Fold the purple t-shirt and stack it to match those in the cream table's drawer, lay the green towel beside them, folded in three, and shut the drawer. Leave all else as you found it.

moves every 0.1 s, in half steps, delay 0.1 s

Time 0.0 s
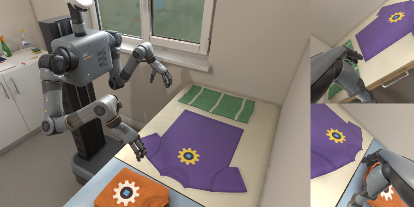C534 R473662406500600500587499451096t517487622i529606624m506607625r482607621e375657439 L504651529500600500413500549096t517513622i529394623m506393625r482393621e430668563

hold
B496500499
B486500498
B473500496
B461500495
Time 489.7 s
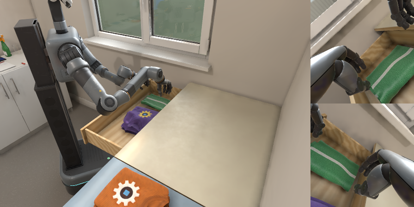C534 R510678547501600500560500580031t517523623i526571624m506571624r485571621e436645461 L476683578520597516425525439031t517477623i526429625m506429625r485429621e382661615

R492466426502520497500 L461480509503522495500
R494470423502520497500 L460486508502522497500
R497472420501520498500 L458488506502524497500
R495472419501520498500 L457486508502524497500
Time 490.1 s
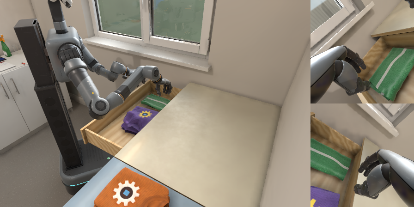C534 R508670532503600502571496571031t517523623i526571624m506571624r485571621e428643451 L468678580525596513416528453031t517477623i526429625m506429625r485429621e374661624

R494472420502520497500 L457486508502522497500e458484551
R494472420502520497500 L457488508502522497500
R496472421502520497500 L456490505500524496500
R496472421501520498500 L456494503500524496500
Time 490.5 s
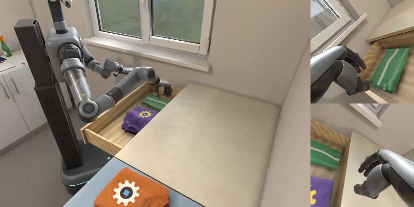C534 R508664514506600503581493559031t517523623i526571624m506571624r485571621e418640442 L459675581530595510410532470031t517477623i526429625m506429625r485429621e364658635

R493474422501520498500 L452498498500522496500
R490476423502520497500 L449504494502522494500
R486480422501522498500 L446510487502524494500e450470537
R482484424500524500500 L444514483499524494500e451466535
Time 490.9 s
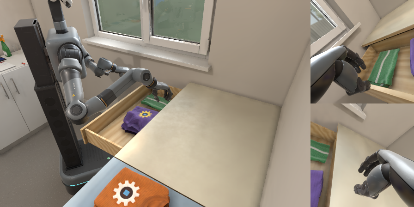C534 R506658497509600505589490545031t517523623i526571624m506571624r485571621e408638437 L448674580535593505408536486031t517477623i526429625m506429625r485429621e352653644

R481490426498526499500 L444516483499522494500e449466532
R477492428497528501500 L444516483499522494500e450466527
R475494427499526502500 L442518482499524494500e453464525
R474494429500526500500 L444518483499522494500e457462523
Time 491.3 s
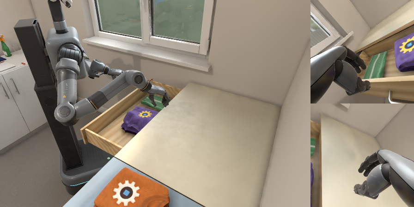C534 R502655480510599503596490527031t517523623i526571624m506571624r485571621e397638435 L436677576540592498408540503031t517477623i526429625m506429625r485429621e341645650

R477496436500524500500 L450516485499520494500
R480496445497520501500 L456514487499518494500
R486496458499516502500 L469510490499514497500
R490498470499512502500 L478508493499510497500
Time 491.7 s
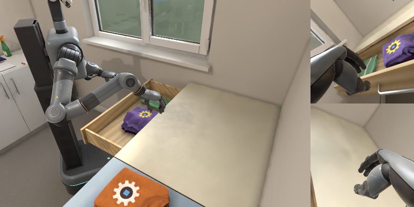C534 R497654466510599501599490510031t517523623i526571624m506571624r485571621e388639435 L425681572544590492412544516031t517477623i526430625m506429625r485429621e333638654

R495500485 L489504495
hold
hold
hold
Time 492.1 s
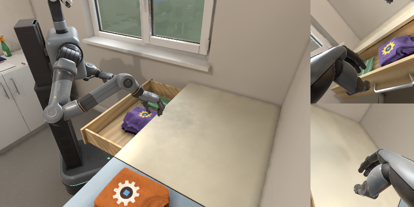C534 R496654462509600500599491505031t517523623i526571624m506571624r485571621e386639435 L422682571544589490413545520031t517477623i526430625m506429625r485429621e331636655

R500508512499496502500t500505500i500496500m500495500r501494500
R499516523500490504500
R499524535498482506500i500496500m500495500r501494499
R498532544497478508500t500504500i500496500m500495500r501494499
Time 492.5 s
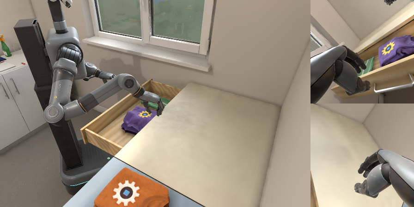C534 R496656465507600500599493510024t517527623i525568624m506567624r486566621e386638435 L422682571544589490413545520031t517477623i526430625m506429625r485429621e331636655

R498534548499478509500i500496500m500495500r501494500
R498534548498478511500t500503500i500496500m500495500
R498534548498478511500t500503500i500496500m500495500r500496500
R498534548499478509500t500504500i500496500m500495500r500497500
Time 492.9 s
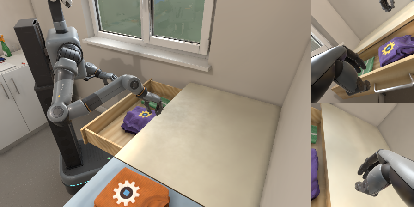C534 R495664476500600499596500527015t517530623i525563625m506561624r486560621e391638434 L422682571544589490413545520031t517477623i526430625m506429625r485429621e331636655

R495534549499478509500t500504500i500495500m500496500
R491532548499478509500t500504500i500495500
R482532550497478508500t499500500i500499500m500499500
R471532553496476507500t500507498i500497499m500498499
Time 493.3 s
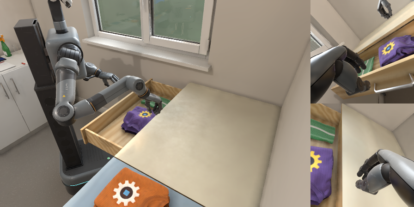C534 R493671486494600497590507543006t517535623i524558625m506557625r487557621e396637434 L422682571544589490413545520031t517477623i526430625m506429625r485429621e331636655

R461532554496476507500t500501500i500499500m500499500
R457530553496478507500t501504499i500498499
R454530554496478507500t501508497i500495498m500498499
R453530551496478507500t502515495i499491497m500496498
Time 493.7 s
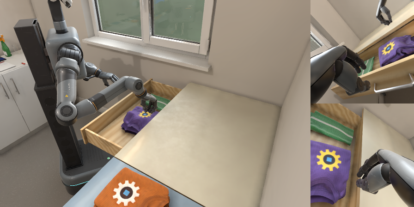C534 R484678498490599491581514557001t517538623i524556624m506556624r487557621e398637434 L422682571544589490413545520031t517477623i526430625m506429625r485429621e331636655

R452532550497478508500t501511496i499493498
R450532549497478508500t501505499i500496499m500499500
R447532542497478505500t500493503i500503501m500504502
R442534535498478503500
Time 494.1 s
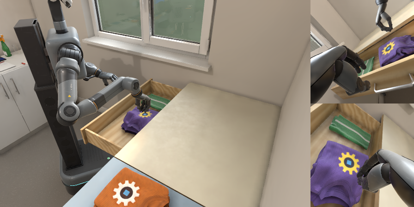C534 R473685508487598486569519569000t517543621i524554624m506553623r487557621e399638435 L422682571544589490413545520031t517477623i526430625m506429625r485429621e331636655

R437534529499478502500m500503501
R434536522499478502500
R442540517499480502500
R451546514499482502500
